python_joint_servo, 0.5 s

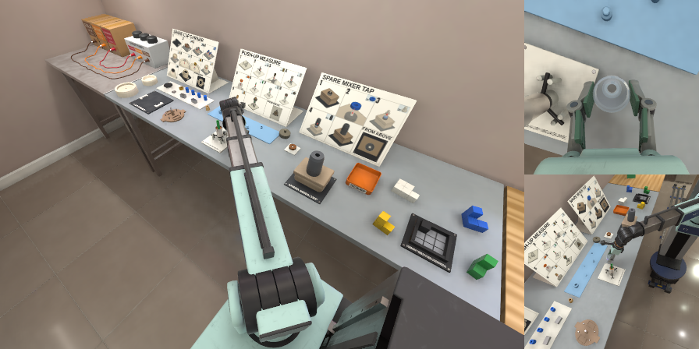R joints 40 91 116 103 -11 -70 -151, 601 -523 44, 15 -37 -92, -93 -38 0, 47. Torso joints 575. Camera 2 108 742, 39 -53 -75, -80 -60 0
arm.servo_j([0.704, 1.583, 0.116, 0.103, -0.197, -1.226, -2.627])
arm.gripper.move(0.047)
torso.move(0.575)

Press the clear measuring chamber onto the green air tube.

arm.servo_j([0.691, 1.647, 0.118, 0.106, -0.190, -1.287, -2.650])
arm.gripper.move(0.031)
